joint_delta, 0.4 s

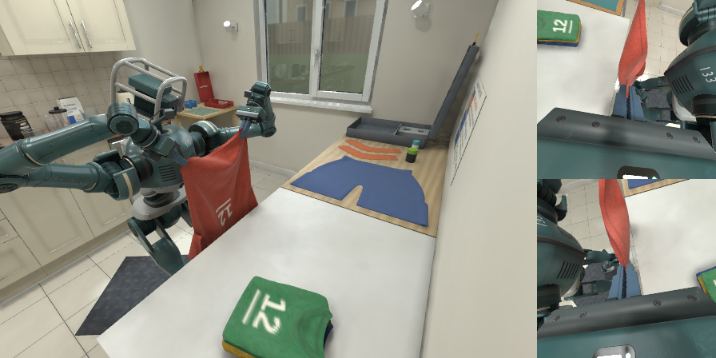R joints 150 55 -112 111 -28 74 -36, 331 -119 1150, -1 61 -79, 100 1 0, 3. L joints 88 60 -38 113 -47 93 -18, 329 166 1149, 1 -72 -70, -100 -1 0, 3. Torso joints 289. Base. Camera 946 -510 1460, -51 70 -49, 82 57 -3

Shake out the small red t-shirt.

R498497500498500499500503 L497501500498501501496498 B516519500
